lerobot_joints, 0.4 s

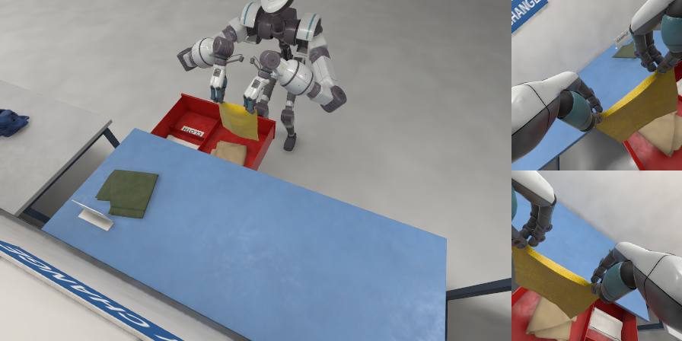R joints 108 35 -52 113 50 -104 57, 756 -90 1104, 7 0 -100, 100 1 7, 0, tips 23 52 151, 31 71 154, 6 68 153. L joints 104 35 -46 112 52 -100 46, 760 96 1103, 6 -1 -100, -98 17 -7, 0, tips 23 -52 151, 31 -71 154, 6 -67 153. Torso joints 362. Base. Camera 1639 511 2011, -49 -23 -84, -40 92 -2
{"right_j1.pos": 108.0, "right_j2.pos": 35.0, "right_j3.pos": -51.9, "right_j4.pos": 112.7, "right_j5.pos": 49.8, "right_j6.pos": -103.8, "right_j7.pos": 56.7, "right_grip.pos": 0, "right_thumb_x.pos": 22.9, "right_thumb_y.pos": 51.6, "right_thumb_z.pos": 150.7, "right_index_x.pos": 30.7, "right_index_y.pos": 71.4, "right_index_z.pos": 154.1, "right_middle_x.pos": 6.1, "right_middle_y.pos": 67.8, "right_middle_z.pos": 152.5, "left_j1.pos": 103.9, "left_j2.pos": 35.0, "left_j3.pos": -46.2, "left_j4.pos": 111.9, "left_j5.pos": 51.9, "left_j6.pos": -100.3, "left_j7.pos": 45.9, "left_grip.pos": 0, "left_thumb_x.pos": 23.0, "left_thumb_y.pos": -51.9, "left_thumb_z.pos": 151.3, "left_index_x.pos": 30.6, "left_index_y.pos": -70.7, "left_index_z.pos": 154.4, "left_middle_x.pos": 5.9, "left_middle_y.pos": -66.6, "left_middle_z.pos": 152.6, "t1.pos": 361.5, "forward.pos": 0.0, "left.pos": 0.0, "turn_left.pos": 0.0}

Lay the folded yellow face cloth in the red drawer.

{"right_j1.pos": 108.0, "right_j2.pos": 35.0, "right_j3.pos": -51.9, "right_j4.pos": 112.7, "right_j5.pos": 49.8, "right_j6.pos": -103.8, "right_j7.pos": 56.7, "right_grip.pos": 0, "right_thumb_x.pos": 24.0, "right_thumb_y.pos": 70.7, "right_thumb_z.pos": 142.6, "right_index_x.pos": 29.4, "right_index_y.pos": 55.3, "right_index_z.pos": 147.9, "right_middle_x.pos": 6.4, "right_middle_y.pos": 63.0, "right_middle_z.pos": 150.4, "left_j1.pos": 104.0, "left_j2.pos": 35.0, "left_j3.pos": -46.2, "left_j4.pos": 111.9, "left_j5.pos": 51.9, "left_j6.pos": -100.3, "left_j7.pos": 45.8, "left_grip.pos": 0, "left_thumb_x.pos": 24.5, "left_thumb_y.pos": -71.7, "left_thumb_z.pos": 143.1, "left_index_x.pos": 29.4, "left_index_y.pos": -53.0, "left_index_z.pos": 147.2, "left_middle_x.pos": 6.8, "left_middle_y.pos": -62.0, "left_middle_z.pos": 150.5, "t1.pos": 361.5, "forward.pos": -24.7, "left.pos": -70.5, "turn_left.pos": 0.1}
